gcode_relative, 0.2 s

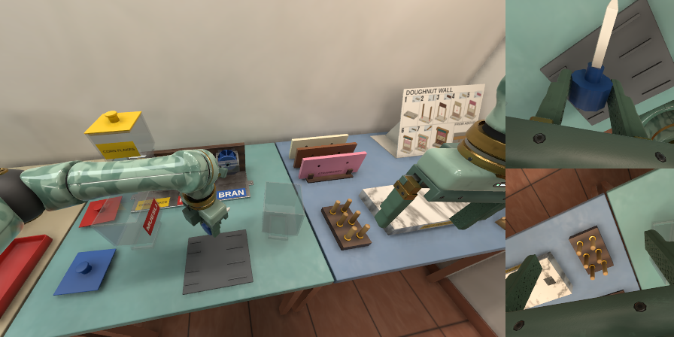R 335 -258 1062, 0 0 -100, 0 100 0, 110. L 421 124 867, -1 2 -100, -60 -80 -1, 38. Base. Camera 178 2 1308, 73 2 -68, 3 -100 0

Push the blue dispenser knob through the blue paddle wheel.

T2 G91 G1 X37.3 Y-16.1 Z13.8 A0.3 B-0.1 C16.4 S32.5
